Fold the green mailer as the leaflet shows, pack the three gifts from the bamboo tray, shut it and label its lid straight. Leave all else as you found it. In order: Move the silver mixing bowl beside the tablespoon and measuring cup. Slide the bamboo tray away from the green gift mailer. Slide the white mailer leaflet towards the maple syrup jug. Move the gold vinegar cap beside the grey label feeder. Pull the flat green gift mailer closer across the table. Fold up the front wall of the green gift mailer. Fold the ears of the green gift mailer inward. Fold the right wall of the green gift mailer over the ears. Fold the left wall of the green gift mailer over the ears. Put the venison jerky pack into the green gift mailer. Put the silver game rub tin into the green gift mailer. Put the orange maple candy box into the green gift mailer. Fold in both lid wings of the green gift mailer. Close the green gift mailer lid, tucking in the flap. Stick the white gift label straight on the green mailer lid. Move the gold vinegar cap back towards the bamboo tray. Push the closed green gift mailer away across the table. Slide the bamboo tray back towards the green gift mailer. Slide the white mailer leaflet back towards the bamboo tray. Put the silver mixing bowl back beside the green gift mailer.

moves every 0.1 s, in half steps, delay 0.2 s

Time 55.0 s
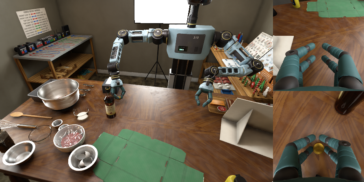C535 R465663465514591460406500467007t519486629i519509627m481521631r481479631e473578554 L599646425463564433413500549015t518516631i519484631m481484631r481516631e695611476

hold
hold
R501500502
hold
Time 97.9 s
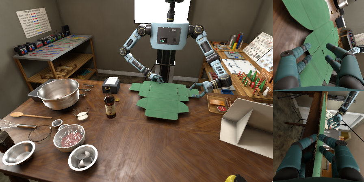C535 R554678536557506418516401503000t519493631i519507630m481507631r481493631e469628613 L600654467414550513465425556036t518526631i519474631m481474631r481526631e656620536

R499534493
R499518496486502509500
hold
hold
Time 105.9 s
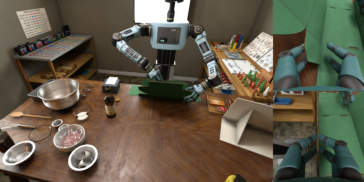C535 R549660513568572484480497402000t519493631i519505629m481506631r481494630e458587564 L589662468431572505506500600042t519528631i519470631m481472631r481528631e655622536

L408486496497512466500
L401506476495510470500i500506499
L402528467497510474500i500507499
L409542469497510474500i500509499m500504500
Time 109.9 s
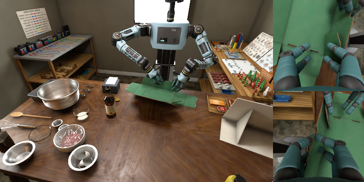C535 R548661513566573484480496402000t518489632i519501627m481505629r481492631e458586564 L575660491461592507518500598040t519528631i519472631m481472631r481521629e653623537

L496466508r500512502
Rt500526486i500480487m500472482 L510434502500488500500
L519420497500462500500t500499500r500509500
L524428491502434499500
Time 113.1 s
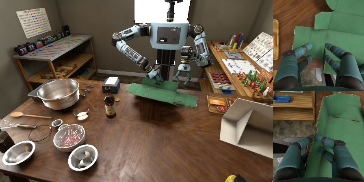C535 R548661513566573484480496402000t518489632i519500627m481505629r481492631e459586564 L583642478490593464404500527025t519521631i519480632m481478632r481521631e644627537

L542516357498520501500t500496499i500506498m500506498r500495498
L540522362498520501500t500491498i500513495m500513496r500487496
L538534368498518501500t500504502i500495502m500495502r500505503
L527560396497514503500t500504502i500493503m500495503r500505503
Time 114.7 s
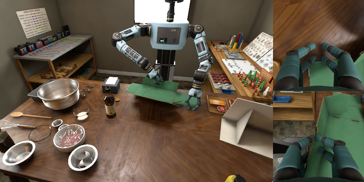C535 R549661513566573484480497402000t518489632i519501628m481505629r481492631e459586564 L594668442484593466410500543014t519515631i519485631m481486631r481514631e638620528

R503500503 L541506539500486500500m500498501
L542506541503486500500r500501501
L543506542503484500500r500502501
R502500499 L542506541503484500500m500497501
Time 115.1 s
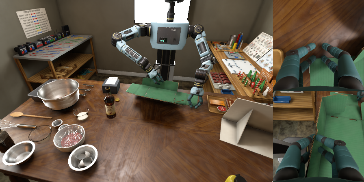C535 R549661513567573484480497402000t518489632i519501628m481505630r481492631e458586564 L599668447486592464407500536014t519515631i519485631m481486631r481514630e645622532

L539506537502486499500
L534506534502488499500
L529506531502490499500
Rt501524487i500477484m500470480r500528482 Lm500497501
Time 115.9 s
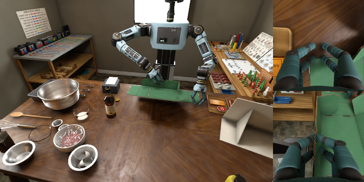C535 R549660513567572485481497402000t518489632i519501628m481506630r481493630e458586564 L608668455490592463403500526014t519515631i519485631m481485631r481514631e654625540

R498524501i500478485 Lm500497501
Lr500503501
hold
hold
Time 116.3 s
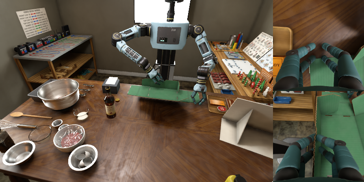C535 R549661513568572484481496402000t519489632i519501628m481506630r481493630e458587564 L608668455490592463403500525014t519515631i519485631m481485631r481515631e654625540

R499526498t500527484i500475481m500466476r500532477 L499488498500512503500t500506500i500494500m500492501r500509501
R499528498t500530482i500472478m500463472r500535473 L498474494496528508500t500513500i500487500m500482501r500518501
Ri500471477m500463471 L494462492492560515500m500481500r500520500
R499528498r500536472 L492460491487586522500m500492499r500512499
Rt500530482 L489466493482606525500m500500499r500501499
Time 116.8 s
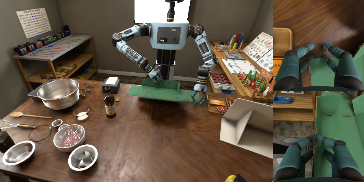C535 R549661513568572484481496402000t519489631i519501627m481506630r481493630e458587564 L608667455488592463404499530024t519521631i519480631m481478632r481521632e654625540

L488472495479616531500r500496500
L483484501477618532500m500503500r500496500
L475496508479620534500
L468508514479618534500
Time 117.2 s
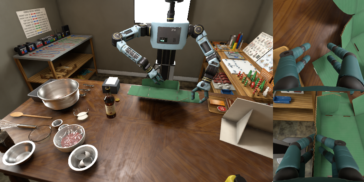C535 R549661514567572484481496402000t519489631i519501627m481506630r481493630e458587564 L606661455461587470430493571039t519528631i519472631m481470631r481531631e660622540

L457516520479612531500
L444522524484582524500
L433524525489550515500
L436518530495524504500
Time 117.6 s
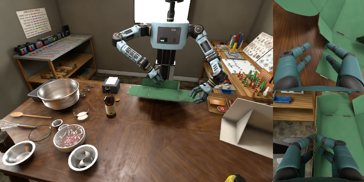C535 R549661514567572484481496402000t519489631i519501627m481506630r481493630e458587564 L601661458435576494486496599040t519528631i519472631m481472631r481529631e655619535

L446506535499510496500
L461486546500504487500
L468470558499502480500
L462462558498504473500
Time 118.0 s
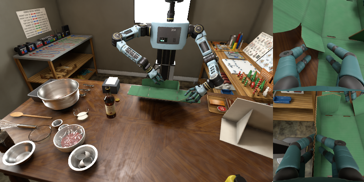C535 R549661514567572484481496402000t519489631i519501627m481506630r481493630e458587564 L592664463431572505508500600040t519528631i519472631m481472631r481529631e650620533

L449464548497506471500
L431474524497508471500
L421486499498510473500
L417502479498508476500
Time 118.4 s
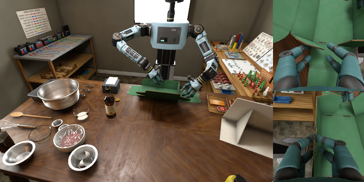C535 R549661514567572484481496402000t519489631i519501627m481506630r481493630e458587564 L585659472442582505510501599041t519528631i519471631m481472631r481529631e652621535

L419518466496508477500
L424534462498508479500
L429542463496506480500
L450536472
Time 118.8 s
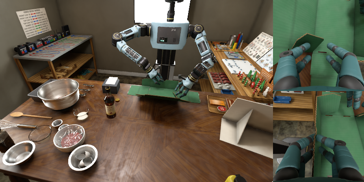C535 R549661514567572484481496402000t519489631i519501627m481506630r481493630e458587564 L575658471452588507514500599040t519528631i519472631m481472631r481529631e643619529

hold
L488512489497502497500m500498500
hold
L499504496
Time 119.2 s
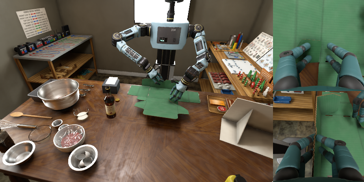C535 R549661514567572484481496402000t519489631i519501627m481506630r481493630e458587564 L566664466460591507517500599039t519528631i519472631m481474631r481529631e632615524

L500498497m500497501
L506464495
L512428495500496500500m500497501
L521406506502474499500m500498500e547490497
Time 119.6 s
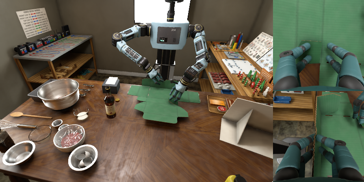C535 R549661514567572484481496402000t519489631i519501627m481506630r481493630e458587564 L566664466461592506517501598039t519528631i519472631m481473631r481529631e631615524

L528408521502446499500m500500499
L532430535504418499500m500501500
L534452547503398500500m500501500
L534470553503388500500
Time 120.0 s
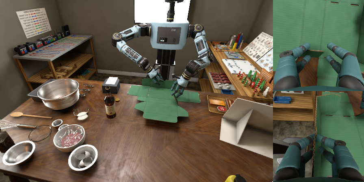C535 R549661514568572484481496402000t519489631i519501627m481506630r481493630e458587564 L568652467461592502507501600039t519528631i519472631m481471631r481529631e637614524

L534476555503384500500
L531480555503382500500
L529480554503380500500
L529480554502378499500
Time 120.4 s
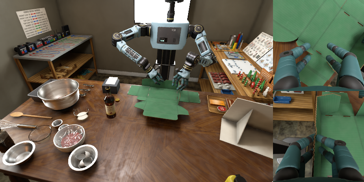C535 R549661514567572484481496402000t519489631i519501627m481506630r481493630e458587564 L574645474466592482454500589039t519528631i519472631m481472631r481529631e647620531

L527480551502384499500
L521486537502414499500
L512494521502448499500
L505498506
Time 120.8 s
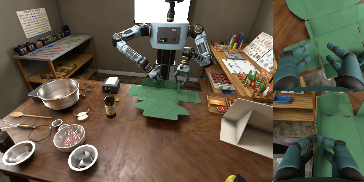C535 R549661514567572484481496402000t519489631i519501627m481506630r481493630e458587564 L579642482482592466411500545040t519528631i519472631m481472631r481529631e647625536

hold
hold
hold
R498526494 L493510461504498499500t500495500i500505500m500505500r500495500
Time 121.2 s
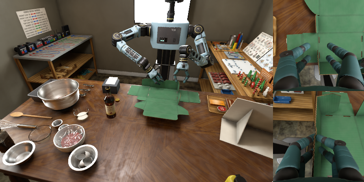C535 R549661514567572484481496402000t519489631i519501627m481506630r481493630e458587564 L580641485490592463403500525040t519528631i519472631m481472631r481529631e644627537

R497526490 L486520428509496498500
R496524485 L481534406509494498500t500495500i500505500m500505500r500495500
R495524481 L480546407509494498500t500499500i500502500m500502500r500498500e463476468
R493522480 L485556429t500493498i500509497m500510497r500490497
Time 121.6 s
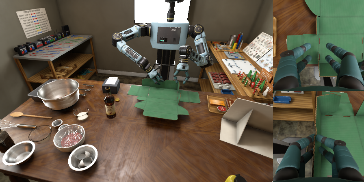C535 R549661513567572484481496402000t519489631i519501627m481506630r481493630e458587564 L580641482491593465403500524033t519525631i519475631m481475631r481526631e642626535

R495522478 L490564451t500499500i500501500m500501500r500499500
L495572470t500494499i500508498m500508498r500492498
L497572481t500501501i500498501m500498501r500502501
L498556488
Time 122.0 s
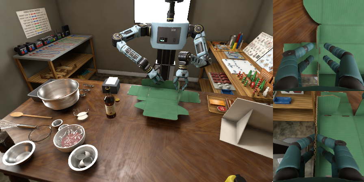C535 R549660512568572485481497402000t519490631i519502628m481504630r481492631e459588564 L577649470493595468402500521022t519520630i519481630m481481630r481519630e637623531

hold
hold
hold
hold
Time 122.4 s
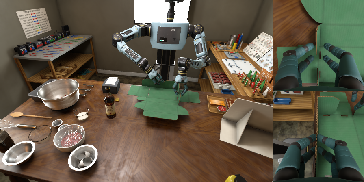C535 R548660511568572485480498402000t519491631i519503628m481503629r481491631e459588564 L577657468493594468402500521024t519520631i519480631m481480631r481520631e637625533

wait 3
L499504493
L498506491
hold
L496504493
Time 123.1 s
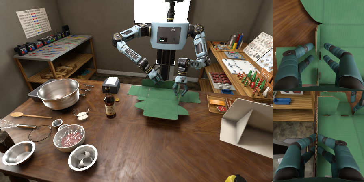C535 R548660511568572485480498402000t519491631i519503628m481503629r481491631e459588563 L577658468493594468402500521025t519521631i519480631m481480631r481521631e637625533

hold
hold
hold
Lt500495500i500504500m500504500r500495500
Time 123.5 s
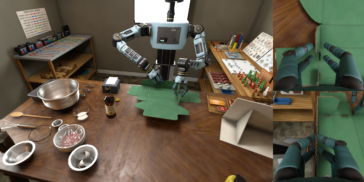C535 R548660511568572485480498402000t519491631i519503628m481503629r481491631e459588563 L576658468493594468402500521025t519521631i519480631m481480631r481521631e636625533

hold
Lt500495500i500504500m500505500
Lt500495500i500504500m500505500r500495500
Lt500495500i500504500m500504500r500496500
Lt500495500i500504500m500505500r500495500
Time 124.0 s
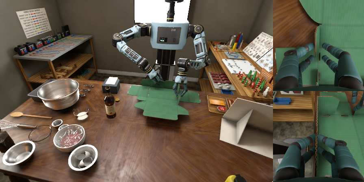C535 R548660511568572485480498402000t519491631i519503628m481503629r481491631e459588563 L576658468493594468402500521017t519516631i519483631m481483631r481517631e636625533

Lt500495500i500504500m500504500r500495500
Lt500495500i500504500m500504500r500495500
Lt500495500i500504500m500505500r500495500
Lt500496500i500504500r500495500
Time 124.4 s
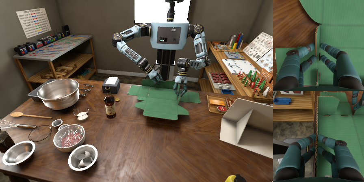C535 R548660511568572485480498402000t519491631i519503628m481503629r481491631e459588563 L576658468493594468402500521007t519510631i519487631m481488631r481512631e636625533

Lt500499500i500502500m500505500r500495500
Lt500498499i500502499m500501499r500499499
Lt499487493i500518491m500517491r500484491
Lt499478487i500531480m500530480r500471480
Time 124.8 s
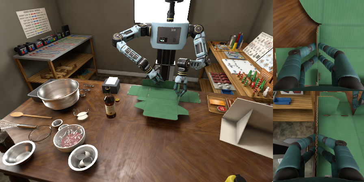C535 R548660511568572485480498402000t519491631i519503628m481503629r481491631e459588563 L576658468493594468402500521001t519506632i519489631m481492631r481507631e636625533

Lt500474482i500538472m500535472r500465472
Li500537472
Lt500476484m500534473
Lt500477486m500514491r500485491
Lm500491501r500509500
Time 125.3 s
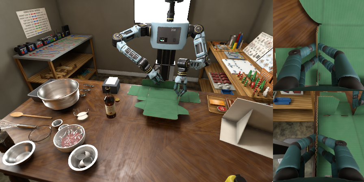C535 R548660511568572485480498402000t519491631i519503628m481503629r481491631e459588563 L576658468493594468402500521000t519503630i519491630m481495630r481505630e636625533

Lm500490501r500509501
Lm500490501r500510501
Lm500489502r500512502
Lm500488501r500512501
Lm500488501r500512501
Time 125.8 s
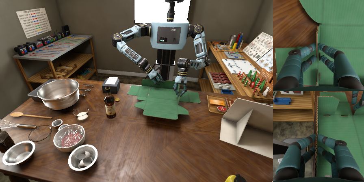C535 R548660511568572485480498402000t519491631i519503628m481503629r481491631e459588563 L576658468493594468402500521000t519504630i519491630m481486630r481513630e636625533

Lm500489501r500512501
hold
hold
hold
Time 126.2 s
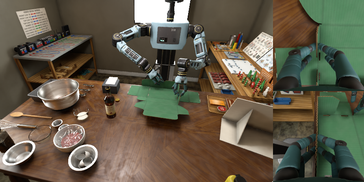C535 R548660511568572485480498402000t519491631i519503628m481503629r481491631e459588563 L576658468493594468402500521000t519504630i519491630m481473632r481527632e636625533

L500502497
L502502506
L504502515
L507504523
L506506526
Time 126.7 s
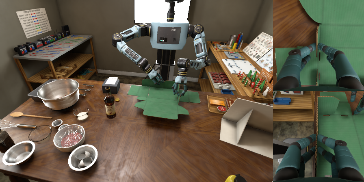C535 R548660511568572485480498402000t519491631i519503628m481503629r481491631e459588563 L576658468493594468402500521000t519504630i519491630m481471632r481530632e636625533

L506508529
L506510529
L506514529
L506516529
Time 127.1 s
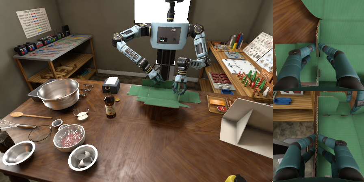C535 R548660511568572485480498402000t519491631i519503628m481503629r481491631e459588563 L577658472493594467402500521000t519504630i519491630m481470632r481530632e639627535

L506520526
L506522526
L505526525
L504528523
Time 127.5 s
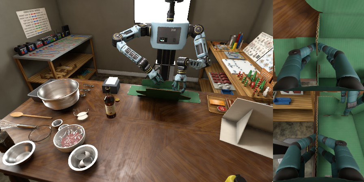C535 R548660511568572485480498402000t519491631i519503628m481503630r481491631e459588563 L578660477493594467402500521000t519503630i519491630m481470632r481530632e641629538

L504530520
L501532517
L494532515
L488530513
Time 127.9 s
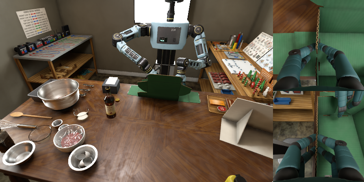C535 R548660511568572485480498402000t519491631i519503628m481503630r481491631e459588563 L579662481493594467402500521000t519503630i519491630m481470632r481530632e643630541

L479526510e490504501
L475522505
L480516501
hold
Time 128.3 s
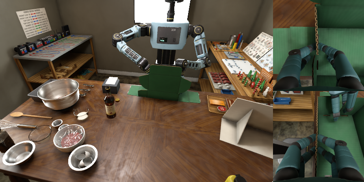C535 R548660511568572485480498402000t519491631i519503628m481504630r481491631e459588563 L578666484493594467402500521000t519503630i519491630m481470632r481530632e643632543

hold
hold
hold
Lm500507499r500492499
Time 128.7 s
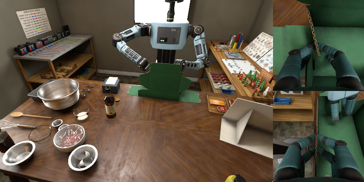C535 R548660511568572485480498402000t519491631i519503628m481503630r481491631e459588563 L575667485493594467402500521000t520504630i519491630m481470632r481530632e642632542

Lm500512499r500488499
Lm500516496r500484496
Lm500516496r500485496
Lm500515496r500486496
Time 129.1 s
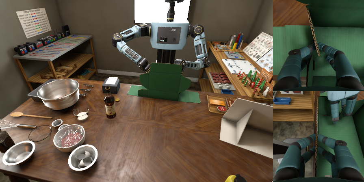C535 R548660511568572485480498402000t519491631i519503628m481503630r481491631e459588563 L575667485493594467402500521000t520504630i519491630m481475632r481525632e642632542

Lm500513496r500488497
Lm500512496r500489497
Lm500512495r500489496
hold
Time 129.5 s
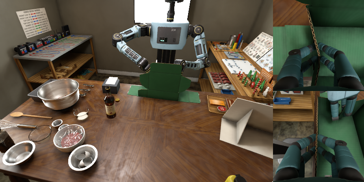C535 R548660511568572485480498402000t519491631i519503628m481503630r481491631e459588563 L575667485493594467402500521000t520504630i519491630m481491628r481509628e642632542

hold
R499502496500500500500
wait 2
Li500524486
hold
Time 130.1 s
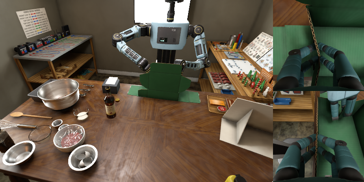C535 R548660511568572485480498402000t519491631i519503628m481504630r481492631e459588564 L575667485493594467402500521000t520504630i519491630m481493628r481507628e642632542

R502504499
R501500502500500500500
hold
Rt500528483
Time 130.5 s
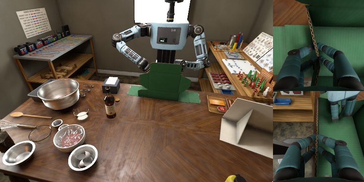C535 R548660511568571485480498402000t519491631i519503628m481504630r481492631e459588564 L575667484493594467402500521000t520502630i519489631m481493628r481507628e642632542

Rt500527483i500470476m500465471r500537472
Rt500525485i500472478m500468474r500533475 Lt499484491i500520490m500503499r500499500
R502508499500500503500t500511495i500487492m500484491r500516492 Lt499492496i500517492m500511496r500490496
R500520497500500506500t500498500i500502500m500502500r500498500 Lt499483489i500530481m500524486r500476486
R499524496t500496500i500504500m500504500r500496500 Lt499477483i500538472m500532477r500468477
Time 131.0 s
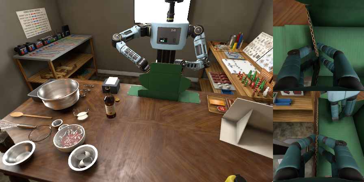C535 R548660511569571485480498402000t519491631i519503628m481504630r481492630e458588564 L575667484493594467402500521000t520502630i519489631m481492628r481508628e642632542

R500524497500500506500t500495500i500505501m500505500r500495500 Li500537473r500469478
Rt500487500i500515501m500517500r500487500
Rt500483500i500520502m500521501r500482500 Lt499477484i500536474
Rt500487500i500518502r500486500
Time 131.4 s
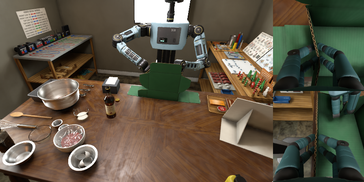C535 R548663510567573485480498402006t519486631i519508629m481509630r481487631e459589563 L575667484493594468402500521000t520502629i519490630m481493628r481506628e642632542

Rt500494500m500509500r500493500
Rt500499500m500504500
hold
L500510500
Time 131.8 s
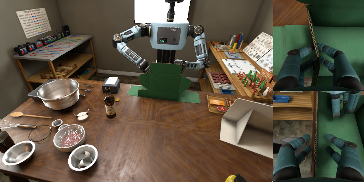C535 R548663510567573485480498402039t519472631i519526631m481527631r481472631e460589563 L575667484493594467402500521000t520502629i519490630m481493628r481506628e642632542

L500516500
L500522500
R500498500 L500528500
R477498504500504497500 L503532500
R444498508499506496500 L503536500
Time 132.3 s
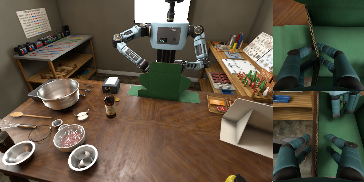C535 R548663510567573485480497402040t519472631i519527631m481528631r481472631e460589563 L575668484493594467402500521000t520502629i519490630m481493628r481506628e642632543

R414500512499510493500 L503536500
R398500515499512490500
R392502515499512490500
R389502515499512490500
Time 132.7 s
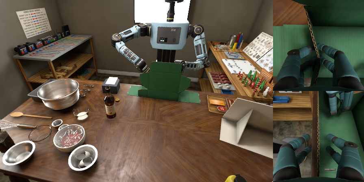C535 R542663511567572483478497403040t519472631i519528631m481528631r481472631e456589568 L575668484492594466402500521000t520502629i519490629m481494628r481506628e641632543

R389502515499512490500
R389500515499512490500
R399498504502510496500e481486558
R412496485505508503500e489482527
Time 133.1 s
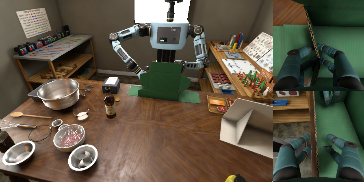C535 R525663514570568478471498404040t519472631i519528631m481528631r481472631e450590582 L575668484493594466402500521000t520502629i519490629m481494628r481506628e641632543

R443494457510504518500
R476492431513500531500 L504536499
R513490419515496540500
R543488417514494541500
